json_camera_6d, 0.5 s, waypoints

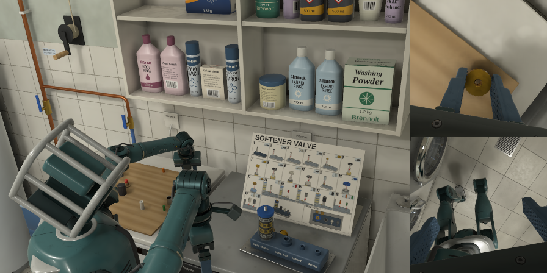R -7 287 1093, 9 89 45, 20 43 -88, 110. L -63 158 2044, 10 67 73, 99 -5 -10, 31. Base. Camera 1092, -9 -89 -45
{"right": {"position": [-0.007, 0.287, 1.093], "rotation": [0.976, -0.166, 0.141, 0.200, 0.428, -0.881], "gripper": 0.110}, "left": {"position": [-0.063, 0.158, 2.044], "rotation": [0.030, -0.738, 0.675, 0.994, -0.048, -0.096], "gripper": 0.031}, "base": [0.000, 0.000, 0.000]}

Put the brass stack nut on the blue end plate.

{"right": {"position": [-0.007, 0.287, 1.093], "rotation": [0.976, -0.166, 0.141, 0.200, 0.429, -0.881], "gripper": 0.110}, "left": {"position": [0.025, 0.154, 1.859], "rotation": [0.283, -0.732, 0.620, 0.939, 0.080, -0.333], "gripper": 0.025}, "base": [0.000, 0.000, 0.000]}
